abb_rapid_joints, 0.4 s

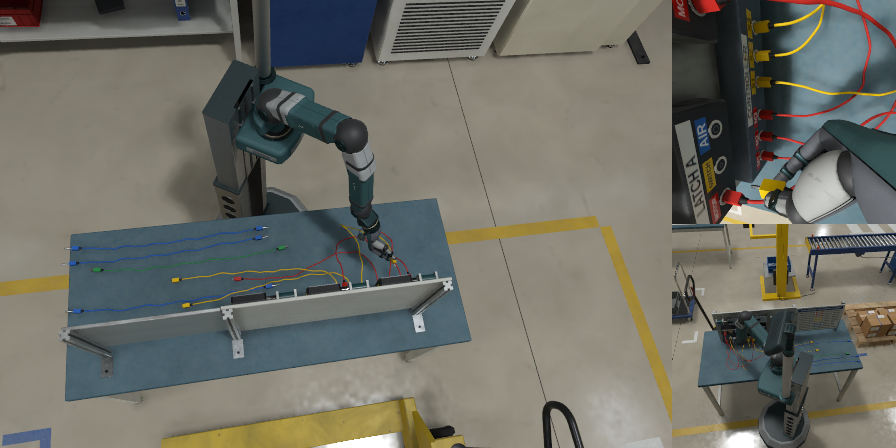R joints 20 55 113 -32 172, 618 -213 1097, 95 -25 -16, -18 -5 -98, 0, tips 15 37 124, 16 59 125, 7 45 63. Torso joints 936. Base. Camera 451 -880 2802, -4 38 -92, 93 36 11
MoveAbsJ [19.9,55.3,112.8,-32.0,171.9], vmax, fine, tool0;
g_MoveTo 0.0;
Set_thumb [15.1,36.8,123.6];
Set_index [15.7,58.7,125.2];
Set_middle [6.9,44.8,62.9];
Set_torso [936.1];
Set_base [0.0,0.0,0.0];

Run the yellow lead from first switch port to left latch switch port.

MoveAbsJ [22.5,61.0,104.5,-30.8,172.2], vmax, fine, tool0;
g_MoveTo 0.2;
Set_thumb [20.0,69.3,106.9];
Set_index [22.8,26.5,108.1];
